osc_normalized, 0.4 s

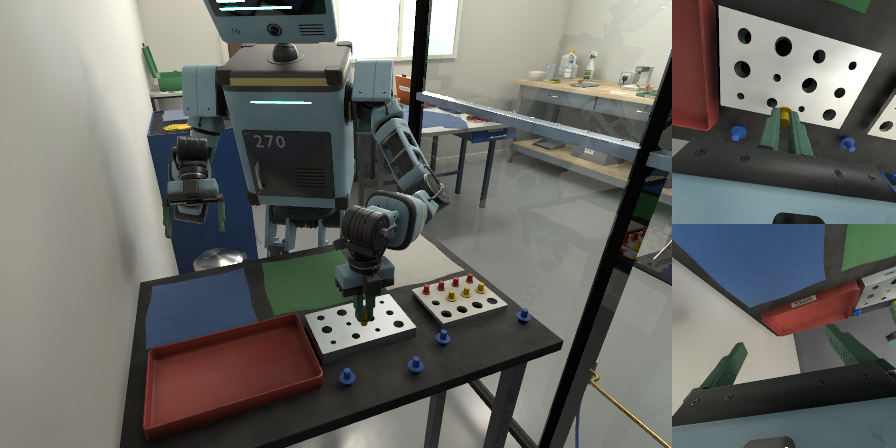R 433 -141 201, 63 22 -75, -33 94 -1, 110. L 535 274 84, -1 0 -100, -50 87 1, 12. Base. Camera 1194 330 629, -88 -15 -45, -16 99 -2

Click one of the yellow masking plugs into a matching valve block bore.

[0.000, 0.000, 0.000, 0.000, 0.000, 0.000, -1.00, 0.055, -0.080, -0.081, 0.000, 0.000, 0.000, 0.83, 0.000, 0.000, 0.000]
